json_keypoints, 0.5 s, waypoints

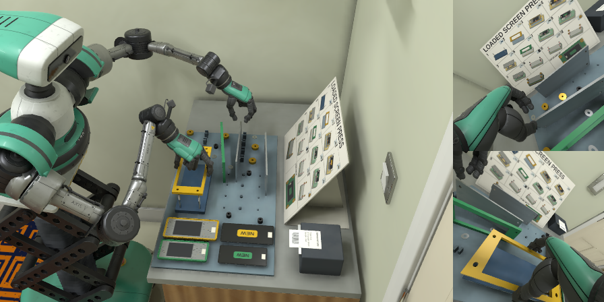R 449 59 104, -1 0 -100, 99 -15 -1, 88, tips 15 -5 125, 24 97 125, 6 100 125, -10 43 56, -22 42 50. L 580 288 135, 0 0 -100, -100 -1 0, 22, tips 15 -29 124, 23 -66 125, 6 -66 125, -10 -41 66, -21 -40 59. Base. Camera 680 -966 1080, -9 75 -66, 99 10 -2
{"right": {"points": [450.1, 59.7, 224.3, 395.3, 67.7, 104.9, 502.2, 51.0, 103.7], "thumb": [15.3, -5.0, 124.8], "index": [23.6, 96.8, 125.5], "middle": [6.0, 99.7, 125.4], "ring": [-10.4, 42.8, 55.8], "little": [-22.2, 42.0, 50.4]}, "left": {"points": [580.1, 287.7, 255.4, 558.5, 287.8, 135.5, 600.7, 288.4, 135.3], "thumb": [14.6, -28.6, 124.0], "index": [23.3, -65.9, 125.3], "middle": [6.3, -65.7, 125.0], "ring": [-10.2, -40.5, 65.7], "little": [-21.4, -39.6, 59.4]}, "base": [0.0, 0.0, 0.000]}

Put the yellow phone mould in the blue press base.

{"right": {"points": [452.7, 59.4, 211.6, 404.4, 65.5, 92.4, 496.8, 51.1, 90.9], "thumb": [15.6, 19.7, 127.2], "index": [22.9, 84.7, 127.2], "middle": [5.9, 87.6, 126.1], "ring": [-10.6, 43.0, 55.7], "little": [-21.6, 41.2, 50.8]}, "left": {"points": [580.8, 287.5, 255.8, 558.8, 287.9, 135.9, 601.3, 288.1, 135.7], "thumb": [14.6, -28.7, 124.0], "index": [23.3, -66.1, 125.1], "middle": [6.3, -65.9, 125.0], "ring": [-10.3, -40.6, 65.2], "little": [-21.8, -39.7, 58.9]}}
